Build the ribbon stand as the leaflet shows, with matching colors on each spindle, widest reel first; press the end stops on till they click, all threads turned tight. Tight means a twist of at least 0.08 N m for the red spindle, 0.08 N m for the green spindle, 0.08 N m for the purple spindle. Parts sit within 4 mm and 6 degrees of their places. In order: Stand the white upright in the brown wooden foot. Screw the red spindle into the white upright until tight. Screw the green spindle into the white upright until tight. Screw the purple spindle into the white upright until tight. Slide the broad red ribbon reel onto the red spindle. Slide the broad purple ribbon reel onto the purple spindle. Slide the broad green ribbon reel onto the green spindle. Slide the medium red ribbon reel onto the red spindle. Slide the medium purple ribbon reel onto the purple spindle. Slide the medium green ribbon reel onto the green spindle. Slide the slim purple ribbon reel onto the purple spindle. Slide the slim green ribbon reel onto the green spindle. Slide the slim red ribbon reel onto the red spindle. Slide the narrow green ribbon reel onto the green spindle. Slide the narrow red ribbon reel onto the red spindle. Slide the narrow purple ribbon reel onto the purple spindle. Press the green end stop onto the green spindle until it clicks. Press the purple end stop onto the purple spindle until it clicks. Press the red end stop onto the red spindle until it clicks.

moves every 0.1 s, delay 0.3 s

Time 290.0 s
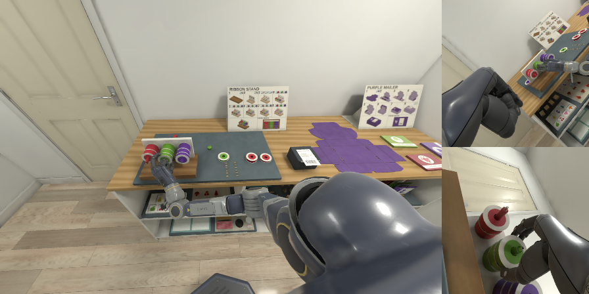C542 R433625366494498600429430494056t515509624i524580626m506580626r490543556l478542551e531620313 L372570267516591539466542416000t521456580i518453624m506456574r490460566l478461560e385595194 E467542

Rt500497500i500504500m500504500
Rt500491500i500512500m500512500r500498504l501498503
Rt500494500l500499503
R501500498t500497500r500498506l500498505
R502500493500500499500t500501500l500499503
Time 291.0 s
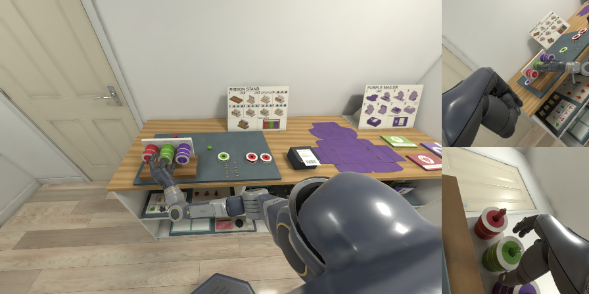C542 R433626363494498600430429494080t515499624i524594626m506594626r490541563l478540556e531621311 L372570266516591539466542416000t521456580i518453624m506456574r490460566l478461560e385595194 E467542

R513494491494502500500t500505500l500500501
R525488500489504500500t500502500l500500501e525507490
R534485504485505500500t500506500i500498500m500497499e531508485
R538485505482505499500t500499500i500499500m500500499e531509478
R539485506482505500500m500501500e527508476
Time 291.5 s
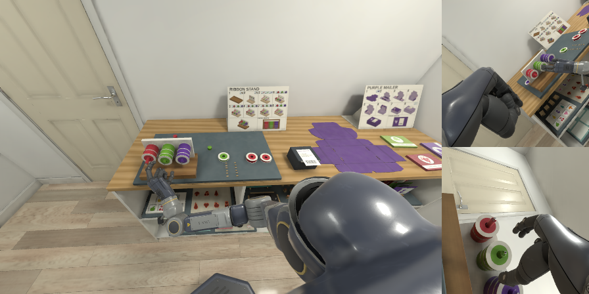C542 R438624352497504600429430500075t515503624i523592626m506592626r490541566l478539559e538626305 L372570267516591539467542416000t521456580i518453624m506456574r490460566l478461560e385595194 E467542

R540486508482506500500i500501500e522505479
R541489510482506500500e519503483
R542491511482506501500e517501488
R543493513482506501500
R544494515482506501500
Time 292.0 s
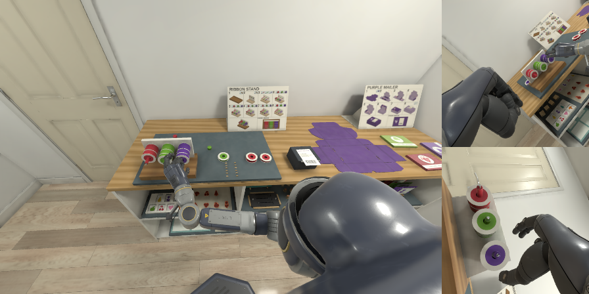C542 R456618355506534594429435528075t515502624i523591626m506592625r490541566l478539559e550629295 L372570267516591539466542416000t521456580i518453624m506456574r490460566l478461560e385595194 E467542

R545497516482506501500
R545499517481506502500
R546501519481505503500e518490508
R546504521481505503500e522487511
R547506522481505503500e522486510
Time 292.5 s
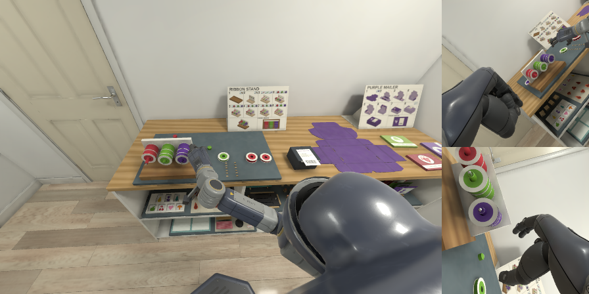C542 R482616363515566573435450558075t515502624i523592626m506592625r490541566l478539559e561628292 L372570267516591539466542416000t521456580i518453624m506456574r490460566l478461560e385595194 E467542

R548507523482504504500e523484509
R549509524482503505500
R549511525481502505500
R548512526481502506500
R548513527482501507500
